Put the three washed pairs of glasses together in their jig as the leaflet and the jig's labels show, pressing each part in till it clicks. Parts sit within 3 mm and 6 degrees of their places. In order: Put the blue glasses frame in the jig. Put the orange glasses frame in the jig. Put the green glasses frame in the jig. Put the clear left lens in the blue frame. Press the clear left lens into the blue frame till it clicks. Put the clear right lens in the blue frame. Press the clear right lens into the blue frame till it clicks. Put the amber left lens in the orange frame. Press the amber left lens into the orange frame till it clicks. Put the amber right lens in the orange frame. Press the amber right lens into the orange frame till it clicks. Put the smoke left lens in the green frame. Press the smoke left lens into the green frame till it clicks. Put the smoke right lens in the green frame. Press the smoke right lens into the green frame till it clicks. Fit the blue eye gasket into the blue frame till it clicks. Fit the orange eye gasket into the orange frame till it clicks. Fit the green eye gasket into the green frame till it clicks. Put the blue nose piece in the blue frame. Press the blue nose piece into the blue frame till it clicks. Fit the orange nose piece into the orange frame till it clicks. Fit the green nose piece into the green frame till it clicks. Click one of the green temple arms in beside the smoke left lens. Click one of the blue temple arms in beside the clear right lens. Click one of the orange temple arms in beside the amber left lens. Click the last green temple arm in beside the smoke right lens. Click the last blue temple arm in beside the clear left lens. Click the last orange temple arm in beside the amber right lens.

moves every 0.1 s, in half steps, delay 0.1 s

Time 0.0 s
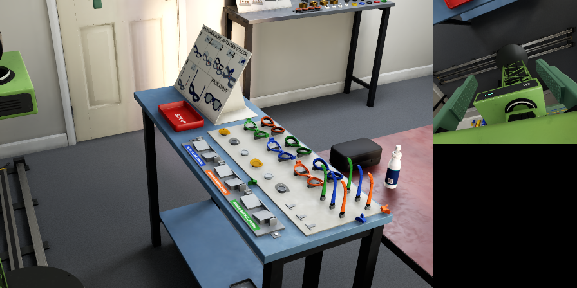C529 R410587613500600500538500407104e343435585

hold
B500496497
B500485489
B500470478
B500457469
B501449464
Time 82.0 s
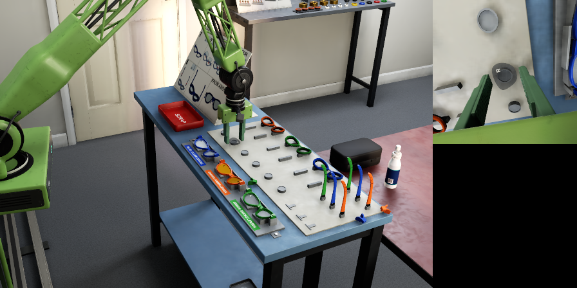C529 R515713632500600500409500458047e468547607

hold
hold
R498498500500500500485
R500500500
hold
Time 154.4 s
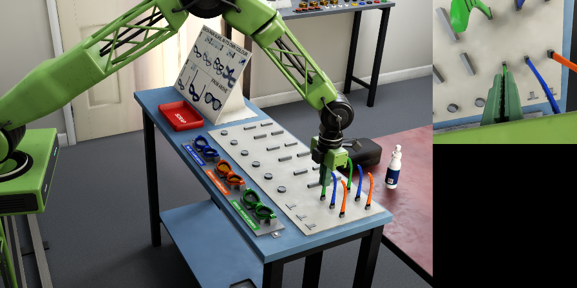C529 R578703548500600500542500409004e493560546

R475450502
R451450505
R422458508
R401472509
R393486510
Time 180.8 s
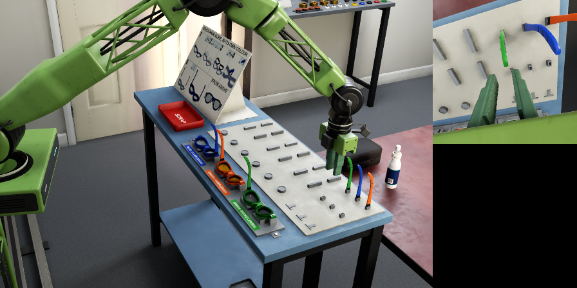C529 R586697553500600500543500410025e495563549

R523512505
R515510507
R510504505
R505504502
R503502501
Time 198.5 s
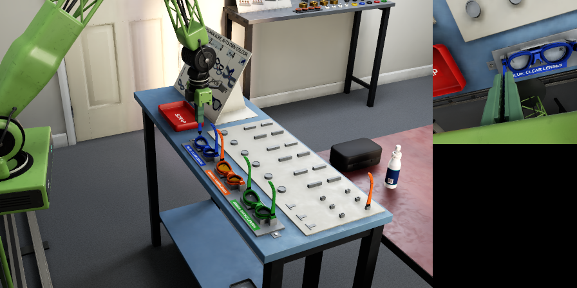C529 R485696631500600500542500409004e446527606

R500512498
R500510500
R500510500
R500508500
hold
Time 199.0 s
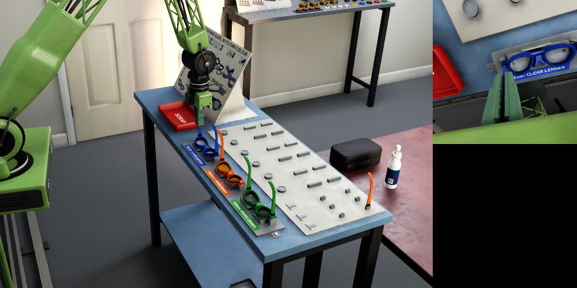C529 R485699631500600500542500409004e447529607

hold
R500500500
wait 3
R500500500500500500516
hold
hold
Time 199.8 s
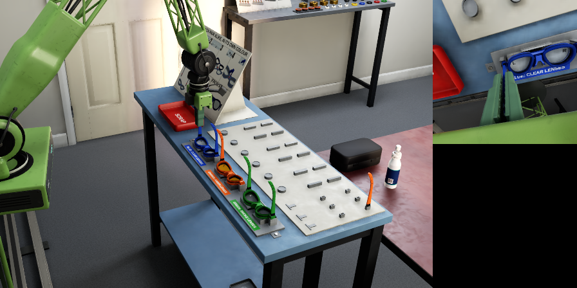C529 R485699631500600500542500409015e447529607

hold
hold
hold
R500486500
R502468500
R504444501
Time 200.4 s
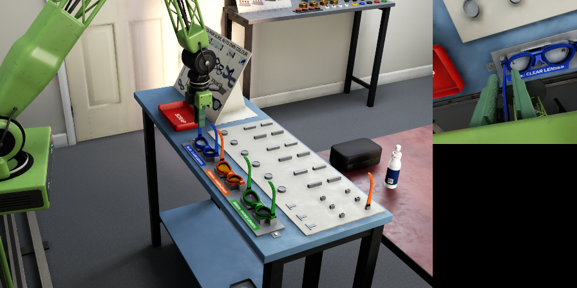C529 R485696631500600500542500409022e445527605

R512430505500500500505
R532424513
R557432521
R582458529
R594484528
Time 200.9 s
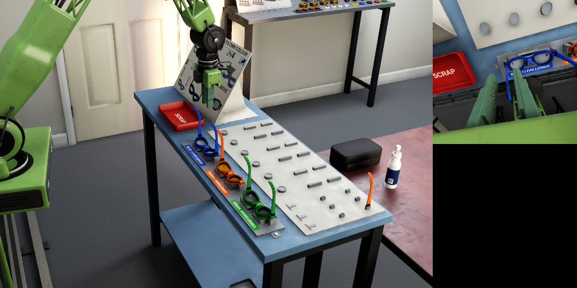C529 R494679634500600500542500409027e438520600

R602504511
R604510488
R601512468500500500503
R596514455500500500503
R592512446500500498495
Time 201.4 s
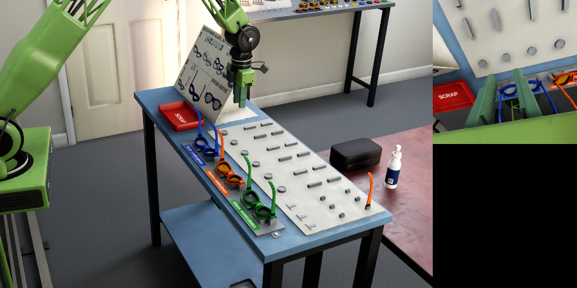C529 R524680631499600500542500409030e455531597

R588514441
R585514437
R582514434
R581512430
R579514428
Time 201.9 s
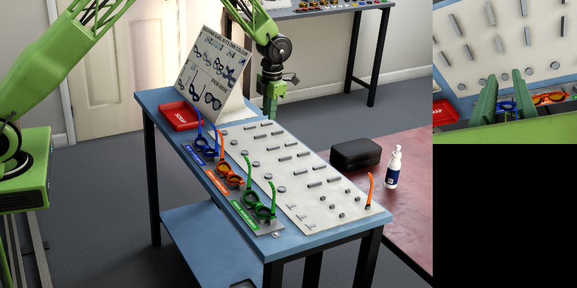C529 R547684614499600500542500409025e469539586

R579514428
R576514427
R574514426
R574514424
R571512422
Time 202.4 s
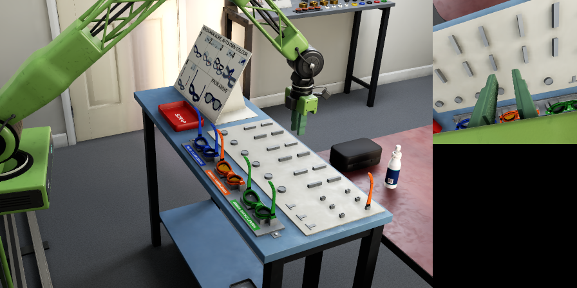C529 R568687594499600500542500409025e482550574

R569512421
R566514417
R563514414
R558514411
R551512409
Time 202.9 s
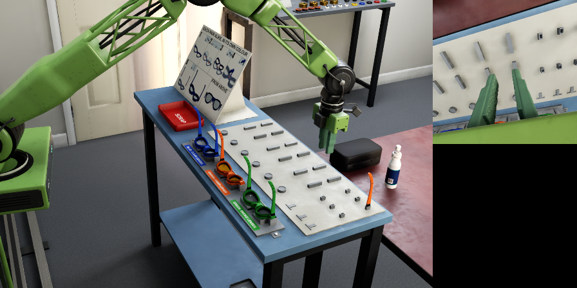C529 R585691571499600500542500409025e492560560

R539512403
R530512400
R519512396
R514512400
R515512412
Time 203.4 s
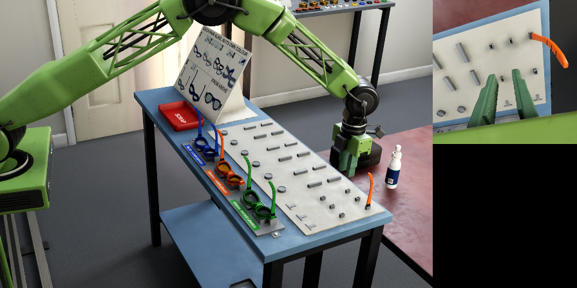C529 R593694544500600500542500409025e497566544

R521518429
R525522459
R525518483
R521512501
R516510504
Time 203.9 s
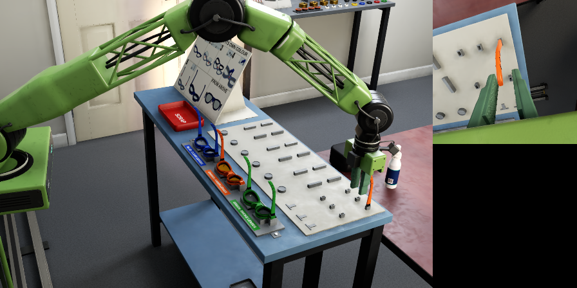C529 R599699534500600500542500409025e501574538

R510506506
R507502504
hold
hold
hold
R512508505
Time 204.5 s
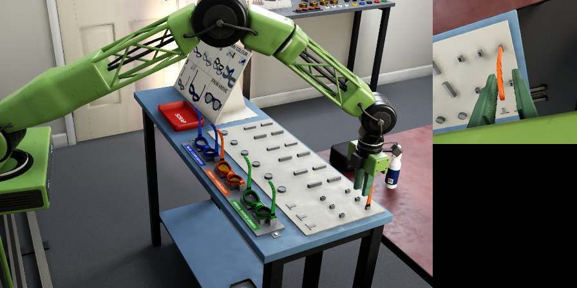C529 R600699534500600500542500409025e502575538

R525516510
R530520511
R525516510
R518510508
R512508507
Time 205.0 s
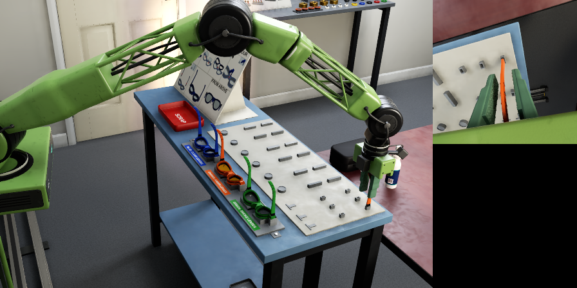C529 R606703536500600500542500409025e505582540

R507502502
hold
hold
R500500500500500498475
hold
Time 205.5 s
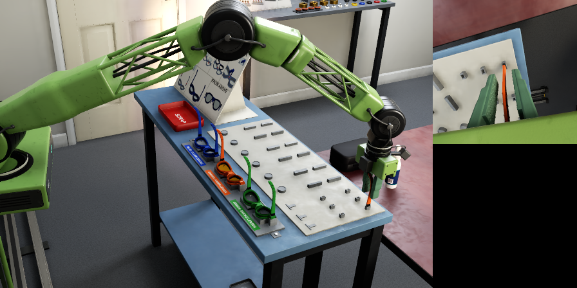C529 R607704537500600500542500409023e506584540

hold
hold
hold
hold
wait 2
R500484500
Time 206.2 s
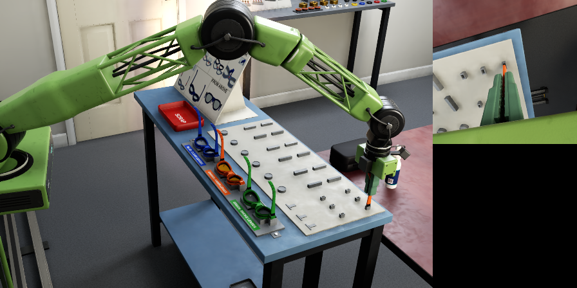C529 R607704537501600500542499409004e506584540

R494466501
R471454507
R446456516
R421462524
R402474529
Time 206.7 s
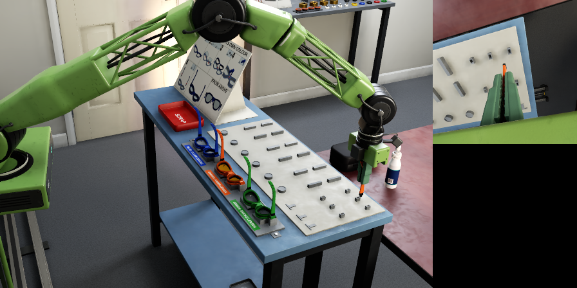C529 R597694540501600499542499409004e498569542

R394484531
R392488531
R392492531
R392494531
R394498531
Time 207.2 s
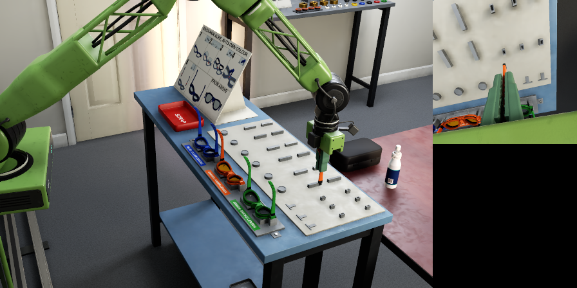C529 R568691549502600499542499409004e483547547

R394500531502498501500
R392500529
R391500527500500502500
R393502527
R395504525
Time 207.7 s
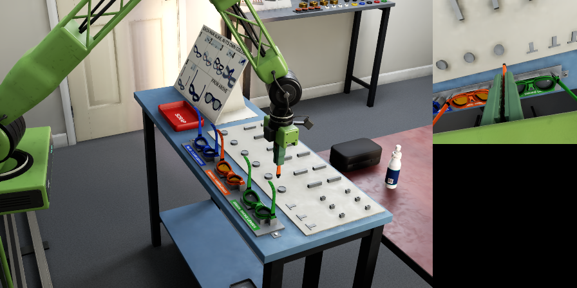C529 R539691557501600500543499410004e470534552

R404506518
R419508512
R441510505
R460510498
R479512497
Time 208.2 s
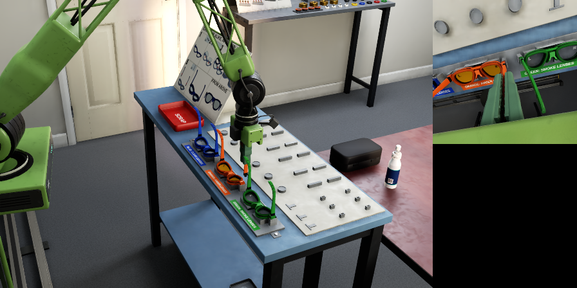C529 R519693559501600500543500410004e464528554

R494514500
R500512502
R502508500
hold
hold
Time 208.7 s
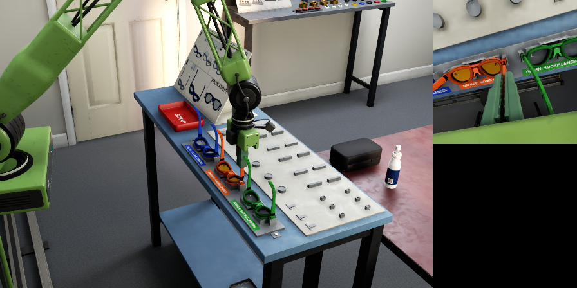C529 R518696559501600500543500410004e465529554

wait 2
R500502502
R501504504
R501506504
R500510502
R500512500
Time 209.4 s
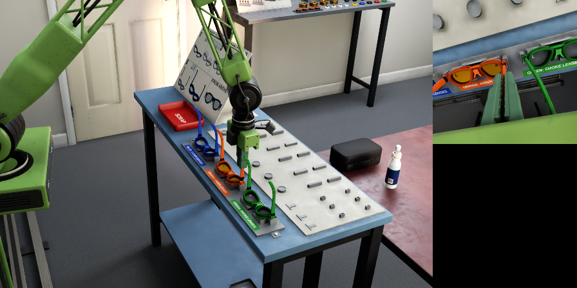C529 R519697560501600500543500410004e466530555

R500512500
R500510500
R500506500
hold
hold
R500500500
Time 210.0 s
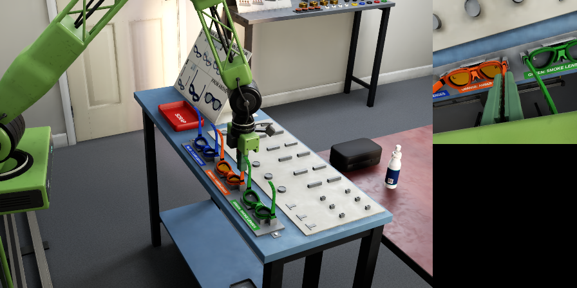C529 R519699560501600500543500410004e468531555

hold
hold
hold
R500500500500500500516
hold
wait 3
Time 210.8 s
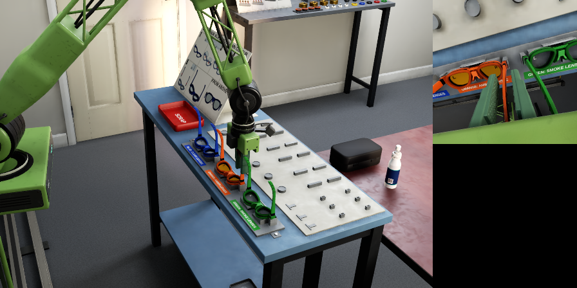C529 R519699560501600500543500410022e468531555

hold
R514506507
R528508514
R542502520
R547484521500500500538
R533450516
R514422507
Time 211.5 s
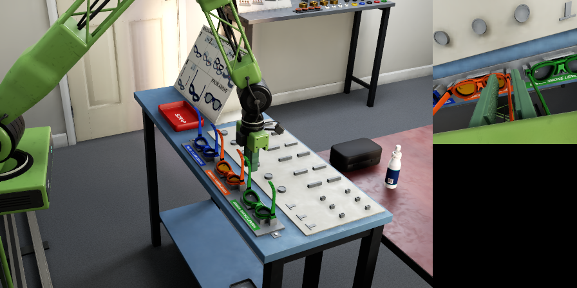C529 R528697564500600500543500410032e468532558

R500414500
R502430500
R500450500
R500464500
R500480500
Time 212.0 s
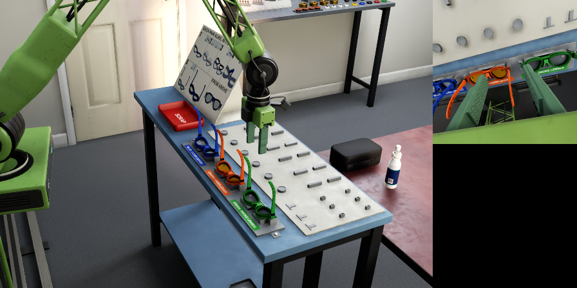C529 R528678564501600500543500410060e458523556

hold
hold
hold
hold
hold
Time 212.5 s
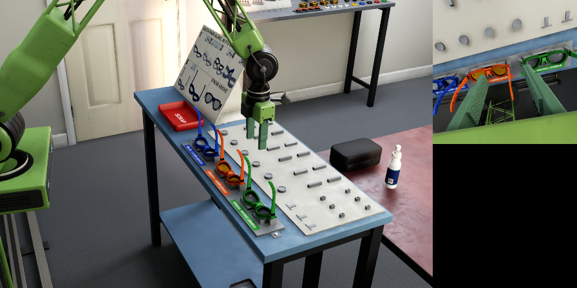C529 R528677564501600500543500410060e457522556

hold
hold
hold
hold
hold
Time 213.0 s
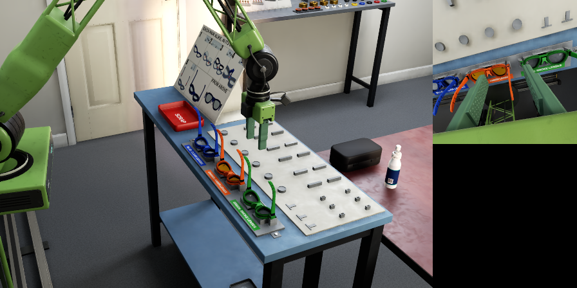C529 R528677564501600500543500410060e457522556

done
